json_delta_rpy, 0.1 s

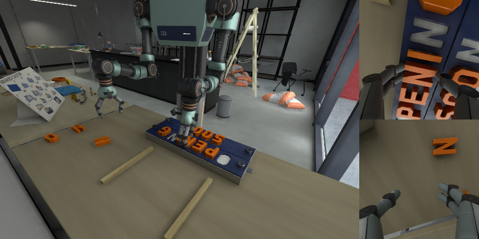R 436 -207 106, 0 -1 -100, 88 -47 0, 77, tips 0 -47 145, 12 47 146, -12 47 147. L 394 222 66, 1 0 -100, -100 -4 -1, 59, tips 0 40 145, 12 -35 147, -12 -39 146. Base. Camera 944 471 479, -78 -42 -46, -48 88 3

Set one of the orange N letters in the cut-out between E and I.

{"right": {"position": {"x": -0.3, "y": -0.2, "z": 0.1}}, "left": {"position": {"x": -0.5, "y": -0.3, "z": -1.8}, "grip": 0.35}}
